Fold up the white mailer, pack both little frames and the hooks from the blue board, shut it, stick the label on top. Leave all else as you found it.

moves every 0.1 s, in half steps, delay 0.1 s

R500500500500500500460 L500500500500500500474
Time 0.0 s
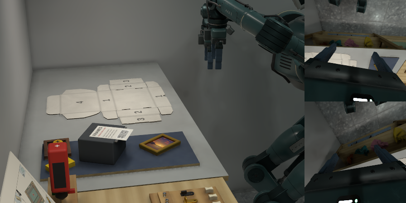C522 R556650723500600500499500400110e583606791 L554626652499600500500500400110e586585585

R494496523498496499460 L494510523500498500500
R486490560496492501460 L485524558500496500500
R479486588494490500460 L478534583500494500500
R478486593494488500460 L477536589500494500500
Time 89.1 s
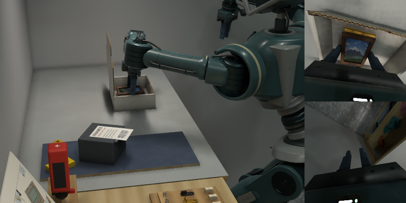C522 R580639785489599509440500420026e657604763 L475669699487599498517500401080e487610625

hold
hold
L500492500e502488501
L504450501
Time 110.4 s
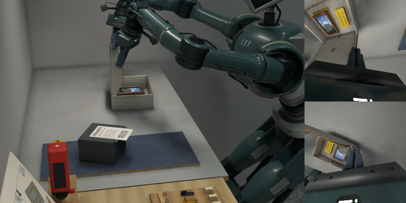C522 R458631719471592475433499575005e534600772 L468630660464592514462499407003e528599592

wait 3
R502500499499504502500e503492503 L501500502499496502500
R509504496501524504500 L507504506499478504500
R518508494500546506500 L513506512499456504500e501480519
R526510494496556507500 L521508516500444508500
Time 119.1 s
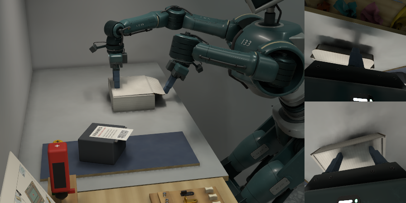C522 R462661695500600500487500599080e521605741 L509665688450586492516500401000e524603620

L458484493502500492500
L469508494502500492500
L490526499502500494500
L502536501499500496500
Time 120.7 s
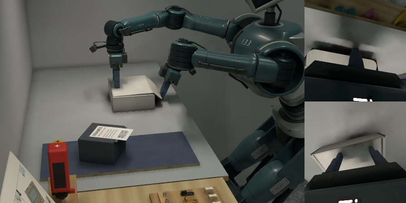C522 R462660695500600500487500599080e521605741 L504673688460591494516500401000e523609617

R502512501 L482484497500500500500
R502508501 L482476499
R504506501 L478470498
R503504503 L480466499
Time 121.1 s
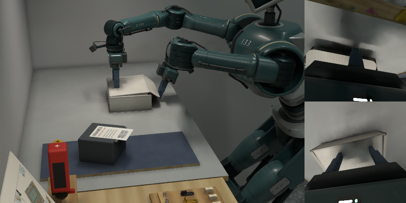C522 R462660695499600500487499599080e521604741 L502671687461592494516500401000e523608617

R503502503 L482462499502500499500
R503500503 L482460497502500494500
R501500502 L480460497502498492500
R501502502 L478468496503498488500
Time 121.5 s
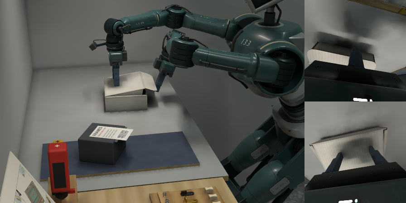C522 R462658695499600500487500599080e521604741 L500663687463593494515500401000e523606615

R504504501 L474478497504500485500
R506506502 L467490493502500486500
R506512502 L463498490501498490500
R505522503 L472502487502498492500
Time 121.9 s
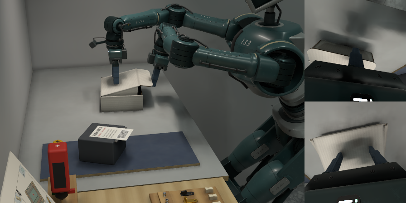C522 R462656695499600499487501599080e521603741 L497659686474597496515500401000e523606614

R506532502 L486500482502498492500
R505532503 L497498481502498492500
R503526505 L505500481503500490500
R501520504 L509500482503500490500e501498480
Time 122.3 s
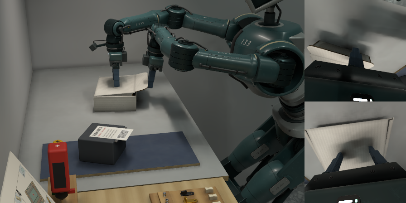C522 R462660694500600500487500599079e521604742 L495659683482598497516500401000e523608612

R501516504 L513500483501500490500
L514500487500500492500
R501516504 L517500492502500494500
R501518504 L521496497
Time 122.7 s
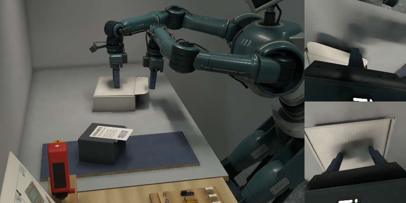C522 R462661695500600500487500599080e521605742 L497659679488599498516500401000e523608608

R501520504 L523494500
L515494500
L506498500
hold
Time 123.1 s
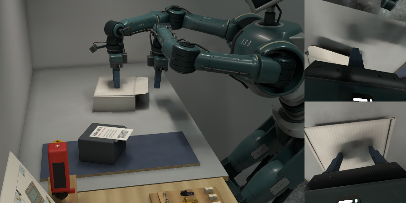C522 R462661695499600500487500599080e521605742 L502658679489599499516500401000e523607606

L499500502
L498500501
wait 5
L498502501
hold
L498502501
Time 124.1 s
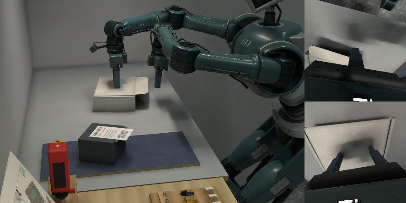C522 R462661695500600500487500599080e521605742 L502658679489599499516500401000e523607606

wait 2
R507518504500498500500 L515498512498500506500
R515514504500496500500 L533496525497500512500
R530514506501490498500 L542492530496500514500
R538514506501486498500 L540492527498500514500
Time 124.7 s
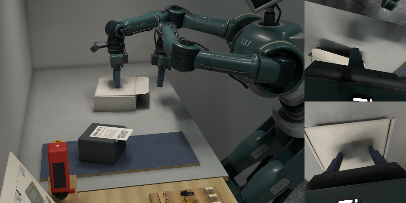C522 R463661695499600500486500599080e521604743 L505658682485599498516500401000e523606609

R542514505501486498500 L538494529499500512500
R546514506501486498500 L536494528497500512500
R542514505501486498500 L523496516498500508500
R536514505501488498500
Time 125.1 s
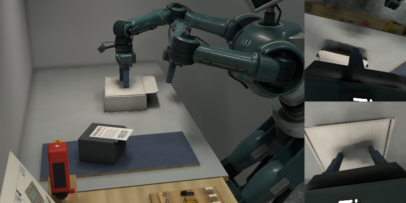C522 R471661695499600500476500597080e523603750 L514656688475597496516500401000e524602615

R524514504
R512508503
R503484503501498496500e503486497
R496458501501500498500
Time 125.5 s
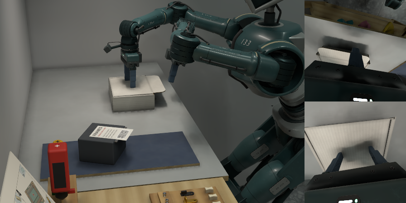C522 R476660695499600500472500596080e524603753 L515656688474596496516500401000e524602616

R474444497500508500500
R456458495500514500500
R444492492500516500500
R447516490500514500500
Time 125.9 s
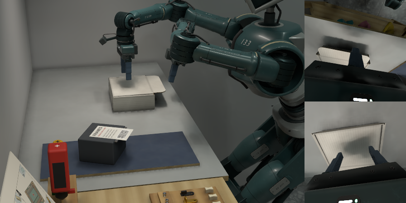C522 R471652695500600500476500597080e524599748 L515656688474597496516500401000e524602616

R462520494500510500500
R480512497
hold
hold
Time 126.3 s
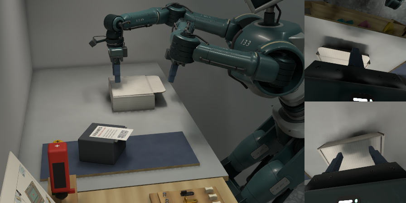C522 R463654693501600500484500599080e521602740 L515656688474597496516500401000e524602616

hold
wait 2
L502500501
hold
hold
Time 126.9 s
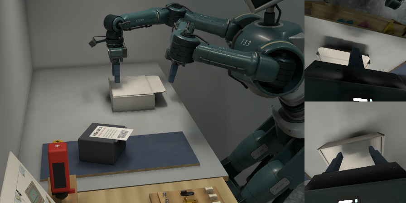C522 R462654693500600500484500599080e521602740 L515656688474597496516500401000e524602616

hold
R502498517488500499520 L485490517498500508500e505484520
R506494533476502496500 L468484535498500516500
R508496541472502495500 L460488543497500518500
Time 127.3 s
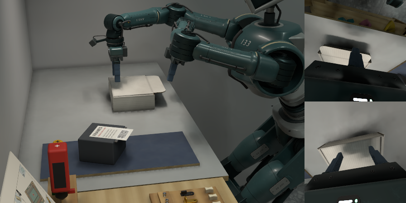C522 R463654696501600494484506599084e521602742 L513654691471595495516500401000e524601617

R507500535474500495500 L459498539497500518500
R508502533474500495500 L458508534497500518500
R506502531476500496500 L463514530498502516500
R505504520484500498500 L477512519499502510500
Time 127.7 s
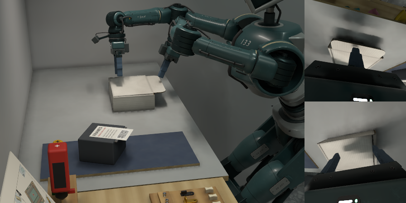C522 R465654704504597475485525596100e525606756 L504654699458591493516500401000e526599627

R502502507492500498500 L489508510
L495502503499500502500
R499502502
hold
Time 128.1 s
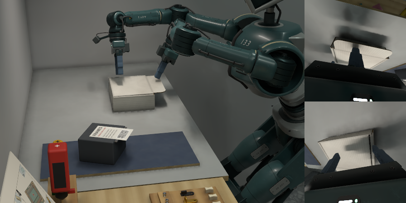C522 R465654705505595469485531594100e526608761 L501656701455589493515500401000e526600630

hold
R500500500
hold
R501502498 L502502501
R501510498 L502516499
R503522497 L502530499
R501526498 L500534500501500498500
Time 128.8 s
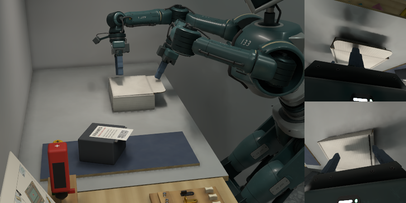C522 R465655705505595470485531594100e526608761 L502657701455589493515500401000e526601630

R500522500 L502534501501500496500
R500524500 L506538502502500494500
L508540502502500494500e497516503
L508540502500500494500e498514506
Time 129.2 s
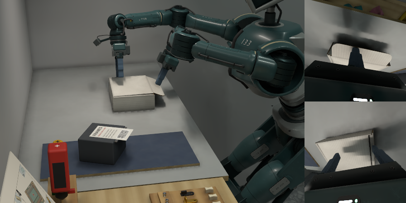C522 R465657705504595471485530594099e526609761 L502663701456590494515500401000e525605630

L506542502500500494500
L496538499
L490536497
L486524498
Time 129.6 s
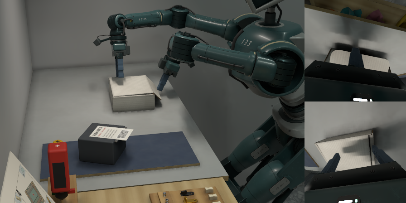C522 R465657705504596471485529595099e526609761 L504670701459591494515500401000e525607631

L492506500
hold
hold
hold
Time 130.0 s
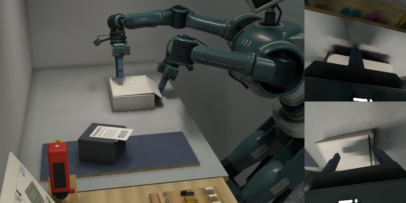C522 R465657705504596471485529595099e526609761 L503673701459591494515500401000e524609631

L490492499501500498500
R500520500494500498500 L488482499501500496500
R500520500492500498500 L482476497502500494500
L478472498502500492500
